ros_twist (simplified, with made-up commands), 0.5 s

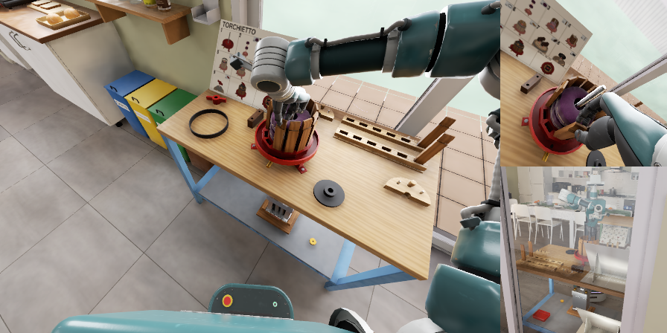R 566 -65 204, 0 -1 -100, 82 -58 0, 11, tips 14 33 125, 24 58 126, 7 61 125, -10 43 56, -22 42 51. Base. Camera 127 2 575, 58 4 -82, 6 -100 0

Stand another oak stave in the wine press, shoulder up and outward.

twist: {linear: {x: -0.092, y: -0.120, z: 0.054}, angular: {x: 0.00, y: -0.01, z: 0.02}}
gripper: {position: 0.026}
thumb: {thumb_x: 0.002, thumb_y: -0.009, thumb_z: 0.000}
index: {index_x: 0.000, index_y: 0.011, index_z: 0.000}
middle: {middle_x: 0.000, middle_y: 0.008, middle_z: 0.000}
ring: {ring_x: 0.001, ring_y: -0.004, ring_z: 0.017}
little: {little_x: 0.001, little_y: -0.006, little_z: 0.013}
cmd_vel: {linear: {x: 0.000, y: 0.000}, angular: {z: 0.000}}
